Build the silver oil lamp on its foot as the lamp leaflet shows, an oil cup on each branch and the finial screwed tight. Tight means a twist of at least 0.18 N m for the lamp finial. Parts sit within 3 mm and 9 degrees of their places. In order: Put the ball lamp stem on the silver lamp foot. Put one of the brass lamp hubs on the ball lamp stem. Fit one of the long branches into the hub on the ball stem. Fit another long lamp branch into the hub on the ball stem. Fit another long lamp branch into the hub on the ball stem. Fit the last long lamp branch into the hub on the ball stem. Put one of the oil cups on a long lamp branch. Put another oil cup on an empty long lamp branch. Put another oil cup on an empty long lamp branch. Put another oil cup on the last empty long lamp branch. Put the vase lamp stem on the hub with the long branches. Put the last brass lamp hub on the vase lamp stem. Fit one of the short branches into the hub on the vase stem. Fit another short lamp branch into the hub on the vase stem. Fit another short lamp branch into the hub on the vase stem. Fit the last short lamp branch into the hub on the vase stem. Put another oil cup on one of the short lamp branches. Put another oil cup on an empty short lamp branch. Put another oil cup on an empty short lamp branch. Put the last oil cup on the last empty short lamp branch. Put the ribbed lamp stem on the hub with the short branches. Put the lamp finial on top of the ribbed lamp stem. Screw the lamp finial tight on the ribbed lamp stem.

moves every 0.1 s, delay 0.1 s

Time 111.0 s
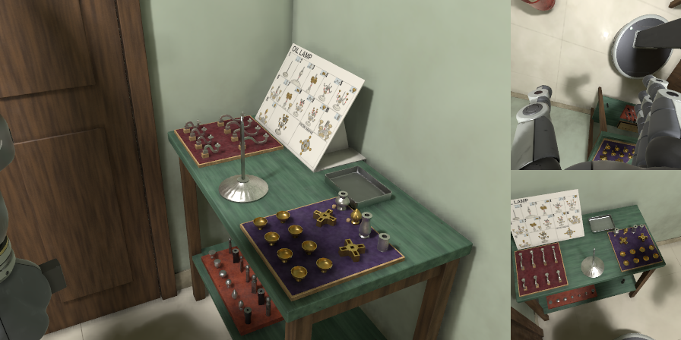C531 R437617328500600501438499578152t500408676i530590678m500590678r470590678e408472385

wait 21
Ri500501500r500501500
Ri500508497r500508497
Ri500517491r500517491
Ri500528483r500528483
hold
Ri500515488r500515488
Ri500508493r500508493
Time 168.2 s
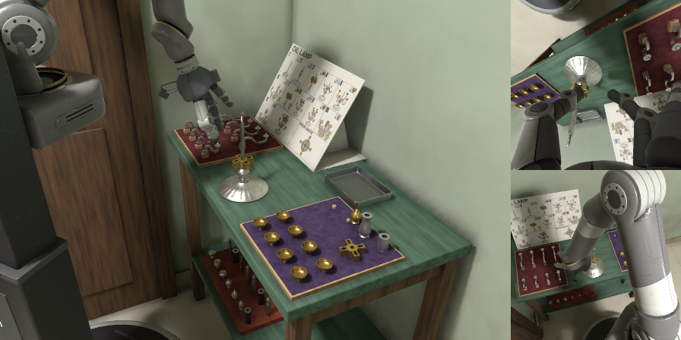C531 R472635535533594499503500600041t500467676i530625657m500531678r470624657e444478501

R501501534500489510500
R508505534500489509500
R517509532499490508500e534528493
R520512532499491508500e536533495
R521512533499491507500e531534499
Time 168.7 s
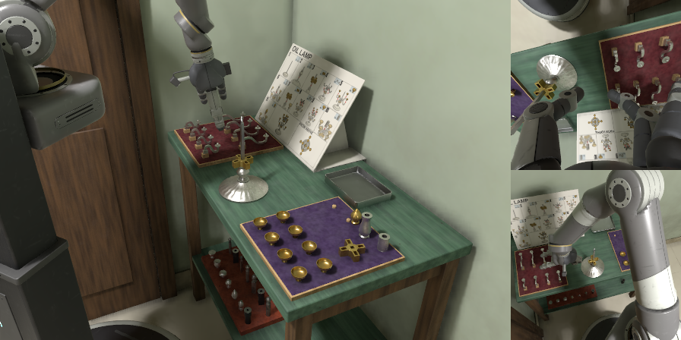C531 R475637554516599502482501598041t500467676i530625657m500531678r470624657e456487499

R520512533499490507500
R520512531499491507500
R521517526500492505500
R521522522500492503500
R519522517500494502500
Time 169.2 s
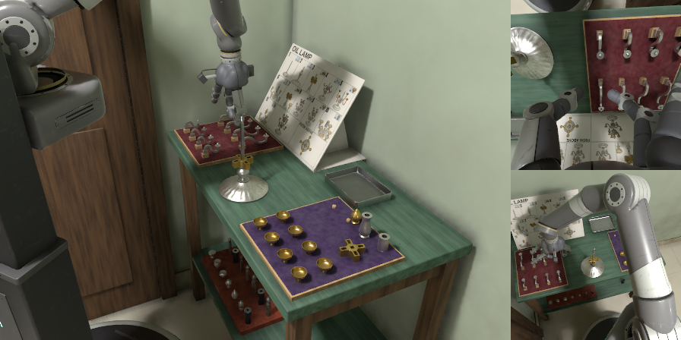C531 R486645571502600501465500594042t500467676i530625657m500531678r470624657e470507501

R516519514500495501500
R511516509
R505512504
R501507501
hold
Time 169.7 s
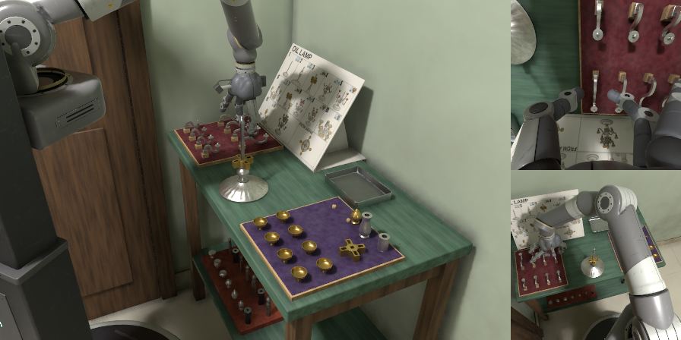C531 R493655577500600500458499591042t500467676i530625657m500531678r470624657e474520507

hold
R500501500t500502500m500498500
R501503501t500505500m500490500
R501507501
R500509500t500505500m500495500
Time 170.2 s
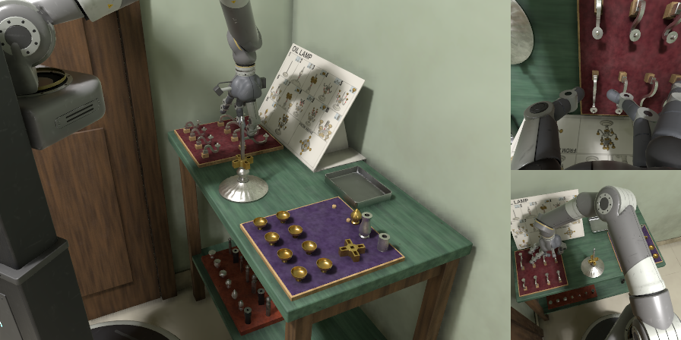C531 R493656578500600501458499591037t500468676i530625657m500528678r470624657e474521507

R500510500500499500500t500505500m500497500
R502509500t500505500m500499500
R502508500t500502499i500499501m500497499r500500501
R501506500t500506498i500497503m500489497r500496504
R500504500t500502499i500499500m500497499r500499501
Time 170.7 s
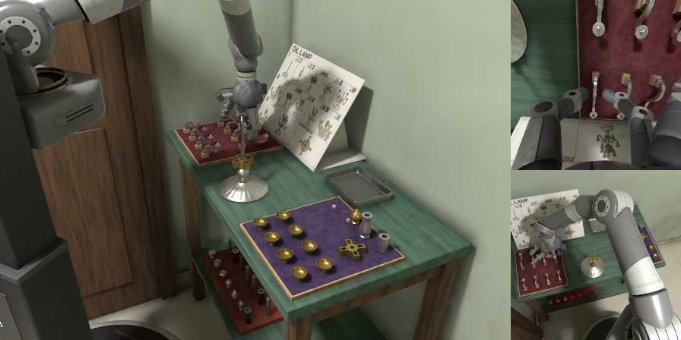C531 R494661578500600501458499591023t500475676i530625657m500521678r470625656e475525508

R500503500t500506499i500498502m500492498r500497502
Rt500499501i500502498m500506502r500503497
Rr500505496
Rr500505496
Ri500503497r500504496
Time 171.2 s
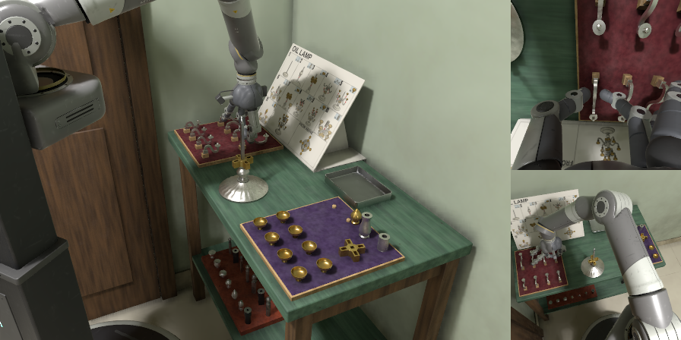C531 R494662578500600501458499591018t500478675i530623659m500519677r470621660e475526509

Rt500506501i500503497m500495500r500503497
Rt500516494m500491497
Rt500517493m500491497r500503497
Rt500517492m500491497r500503497
Rt500516491m500491496
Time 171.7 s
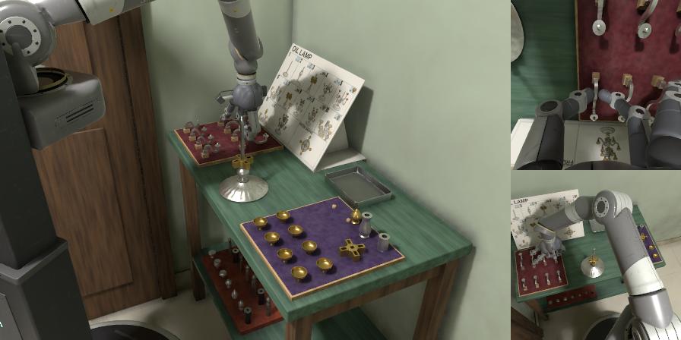C531 R494662578500600501458499591003t500487672i530621660m500514676r470624658e475526509

Rt500516491
Rt500516490
hold
Rt500515490
Rt500513491
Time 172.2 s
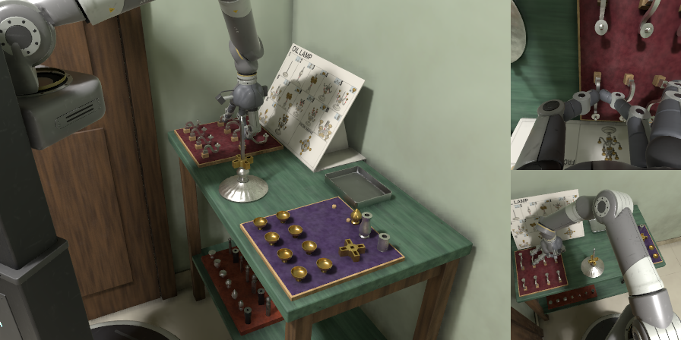C531 R495662577500600501458499591000t500497666i530621660m500514676r470623658e475526508

hold
hold
Rt500506496i500502498m500495498r500502498
Rt500499500i500501500m500499500r500501500
Rt500498500m500501500
Rt500498500i500501499m500502500
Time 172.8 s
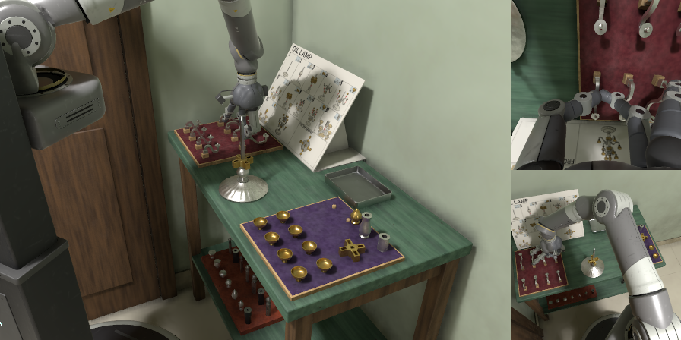C531 R494662577500600501458499591000t500497666i530621661m500514676r470623659e475526508

Ri500499501r500499502
Ri500501500r500497503
Rt500495502m500504500r500499502
R499499501t500485507i500502498m500506501r500501499
R499497500t500478510i500502498m500506502r500504497
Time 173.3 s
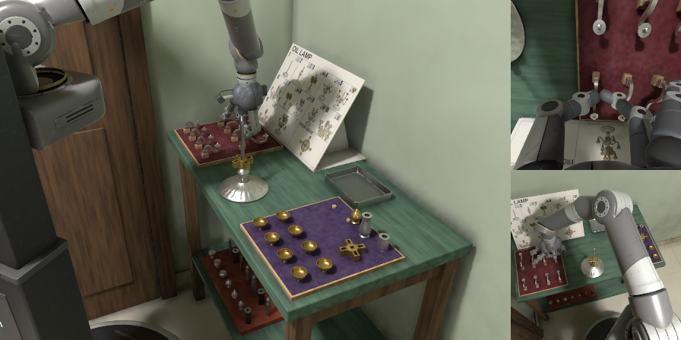C531 R494662578500600501458499591004t500492667i530621660m500519676r470621660e475526509

R499496500t500475510i500503497m500505502
R500496500t500485505i500504496r500501499
R500496500t500496502i500505496m500502501
R500497500t500502500
Rm500501500r500503498
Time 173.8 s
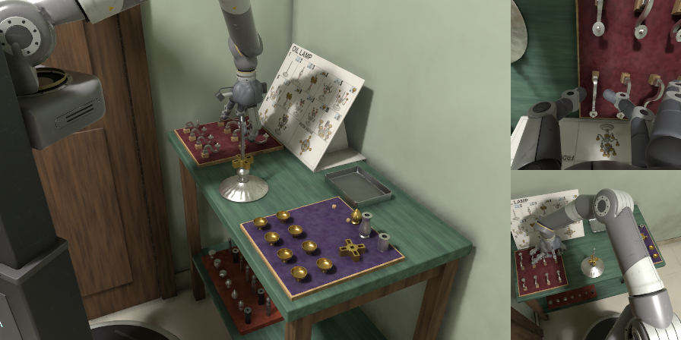C531 R494660578500600501458499591029t500471676i530623659m500524678r470623659e474524508

Ri500501499
Rr500502498
Rr500501499
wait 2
R500503500
R500506499e503507499
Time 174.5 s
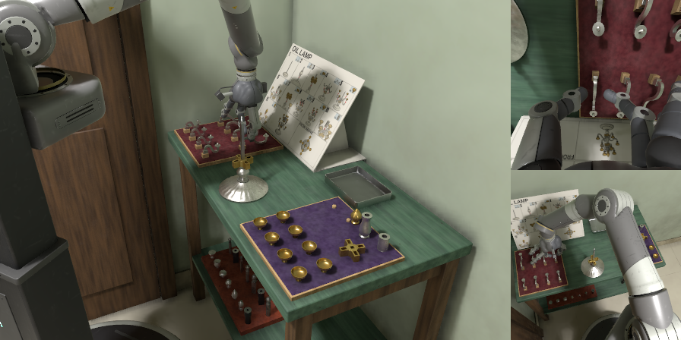C531 R494660578500600501458499591028t500473676i530625657m500524678r470625657e474524508

R500508499
R501507498500501500500
R500504499
hold
hold
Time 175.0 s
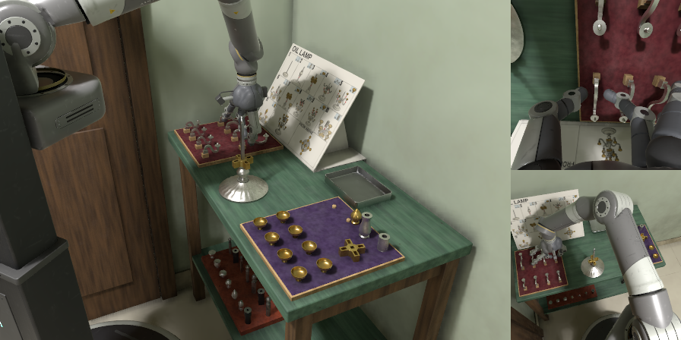C531 R494663577500600501458499591028t500473676i530625657m500524678r470625657e475527508

hold
Rt500506500m500495500
hold
Rt500506500m500495500
Rt500506500m500495500
Rt500506500m500495500
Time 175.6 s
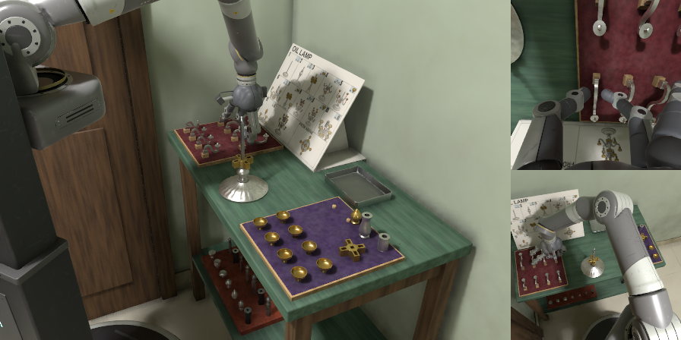C531 R494663577500600501458499591017t500479676i530625657m500519678r470625657e475527508

Rt500506500m500495500
Rt500506500m500495500
Rt500506500m500495500
Rt500506500m500495500
Rt500503498m500496498
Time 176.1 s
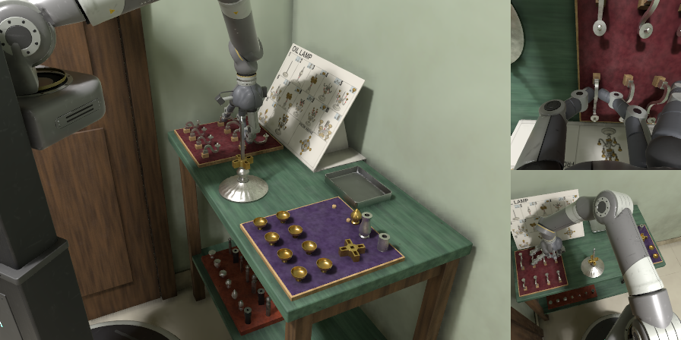C531 R494663577500600501458499591003t500487677i530625657m500513679r470625657e475527508

Rt500507496i500496503m500489494r500495504
Rt500512494i500493506m500481491r500493506
Rt500513494i500493506m500480491r500492506
Ri500492506r500492506
Ri500492506r500492506
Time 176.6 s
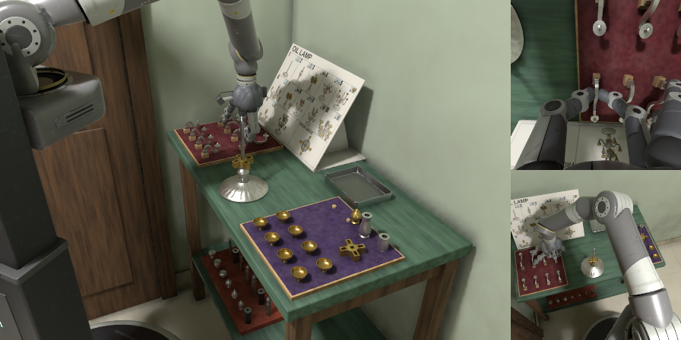C531 R494663577500600501458499591000t500488676i530618663m500511677r470617663e475527508

Ri500492506r500492505
Ri500492505r500492505
R500499500i500492505r500492505
R500497500i500493504r500492505
R500495500i500493504r500492505
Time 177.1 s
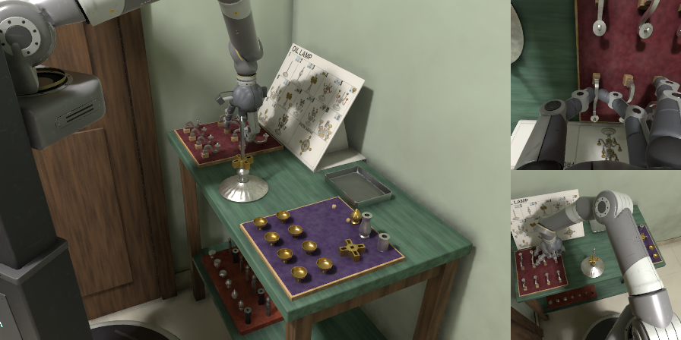C531 R494663577500600501458499591000t500488676i530605671m500511677r470605671e475527508

R500494500r500492504
R500494500
R500494500i500497501
R500489499
R501480497i500497501r500498501
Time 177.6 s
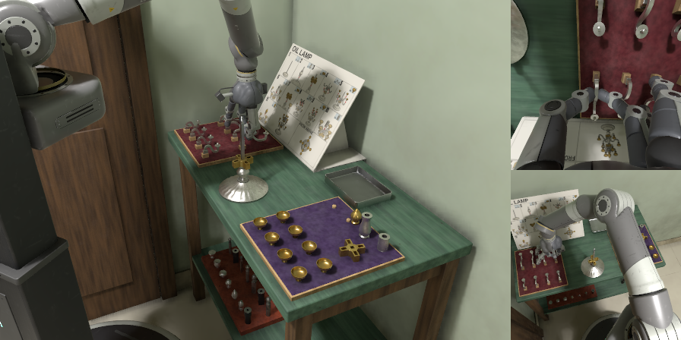C531 R494660577500600501458499591000t500488676i530598675m500511677r470596676e475525507

R502476490499499500500i500497501
R503479482
R505483477500499501500
R505485476500498501500
R505485474500498500500
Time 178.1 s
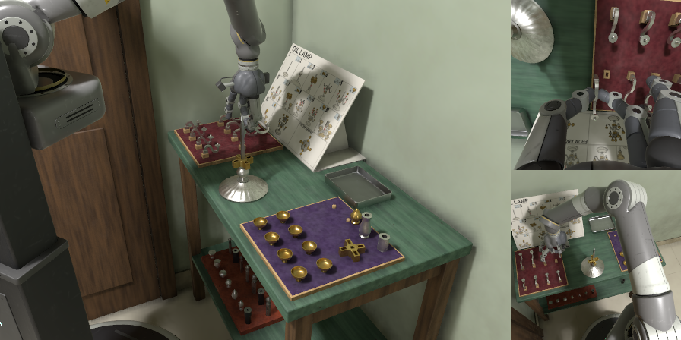C531 R496649569500600501457499590000t500488676i530595676m500511677r470594676e474515500

R505485474
R505486475500499500500e501486478
R504488479499498501500e501489480
R503490484
R502493489
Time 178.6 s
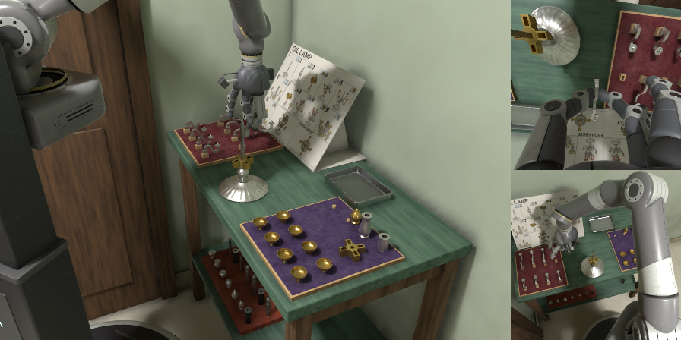C531 R498641556500600501454499589000t500488676i530595676m500511677r470594676e475506489

R501496493500500500500
hold
hold
hold
R501499495
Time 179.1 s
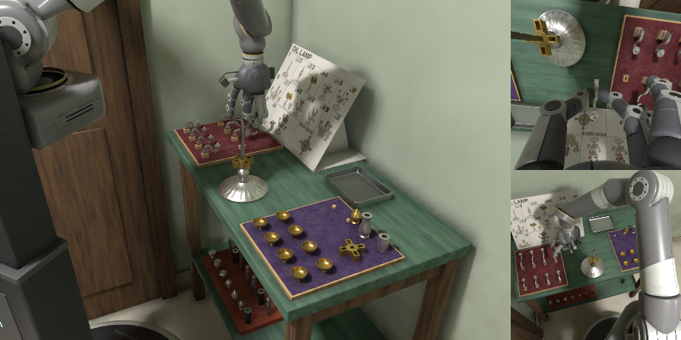C531 R499640554500600501453499589000t500488676i530595676m500511677r470594676e474504486

R501498488501499499500
R502497481502499499500
R503495477503499499500
R503496476503499499500
R503497476502499499500
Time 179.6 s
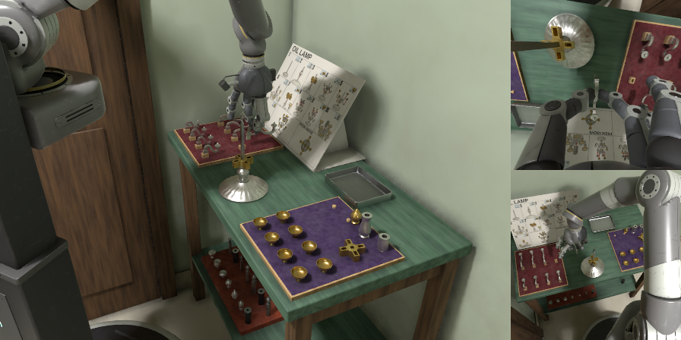C531 R500639545501600504452497588000t500488676i530595676m500511677r470594676e474501480

R503497476502499499500
R502496475502499499500
R501497475502499500500
R500500476502499500500e498497478
R500503479e499498483
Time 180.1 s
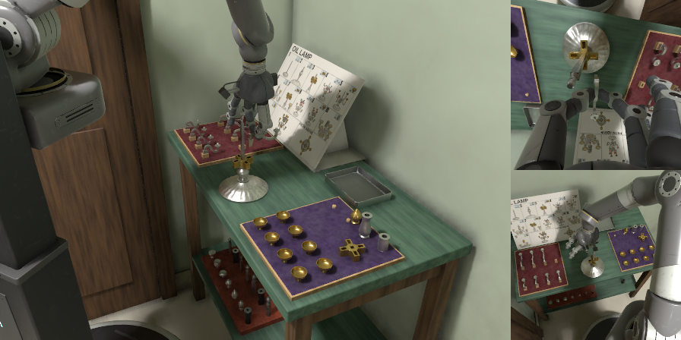C531 R501637531502600508450494587000t500488676i530595676m500511677r470594676e471495468

R498504483e499498490
R498505490e500500496
R497506496e501502500
Re501502501
R500501500
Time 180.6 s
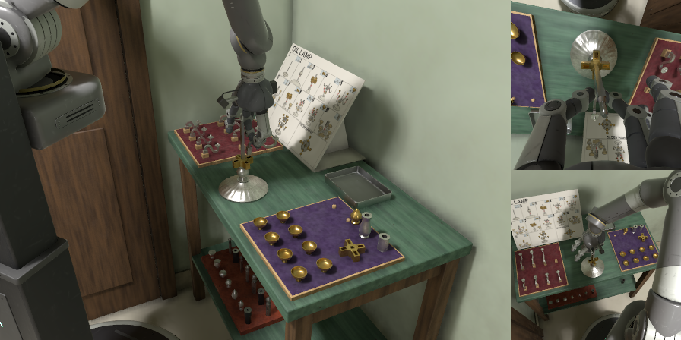C531 R500640525502600509450494586000t500488676i530595676m500511677r470594676e471495463

hold
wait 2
R500500500
R500501499
R500502499
R501502499
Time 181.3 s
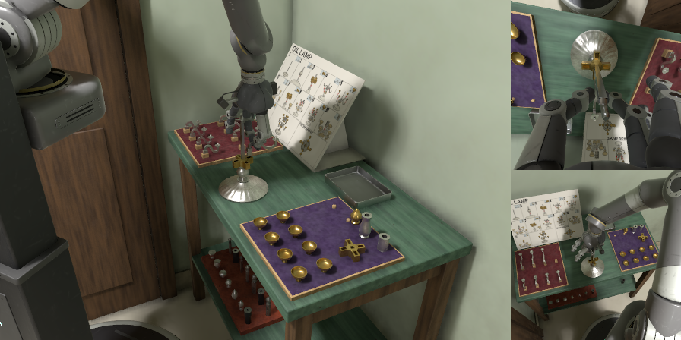C531 R500641525502600508450494586000t500488676i530595676m500511677r470594676e472496463

R501501499
R500501499
R500502500
R500502500
R500502500
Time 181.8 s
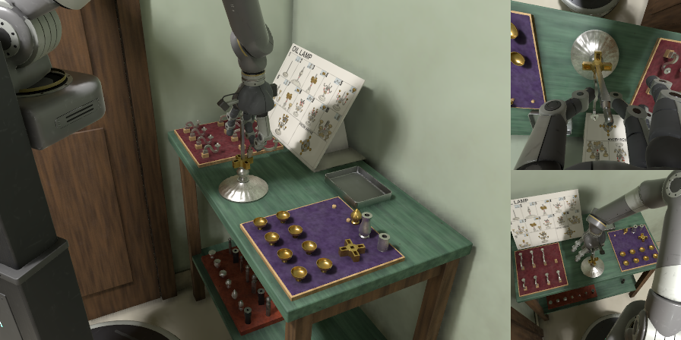C531 R500642525502600508450494586000t500488676i530595676m500511677r470594676e472496463

R500503499
R500504499
R499505500
R499505501
R499504501
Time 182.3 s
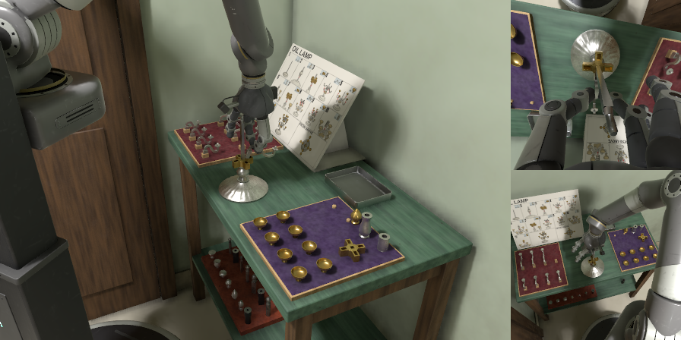C531 R500644525502600508450494586000t500488675i530595676m500511677r470594676e473498464

R500503500
R500499500
hold
R499499499
hold
